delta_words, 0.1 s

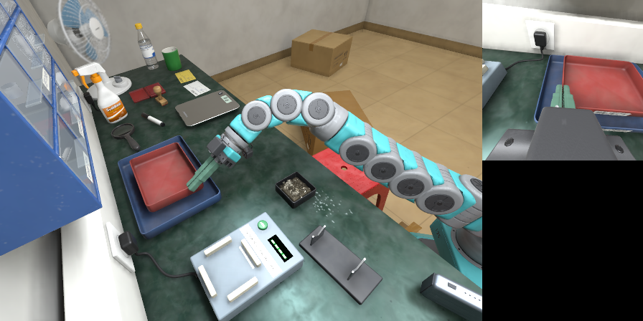R -169 457 382, -74 51 -45, -52 0 85, 2. Camera 511, -7 71 71, 100 10 0

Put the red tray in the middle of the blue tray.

R left 4 down 12 away 1 tipaway 0 close 2
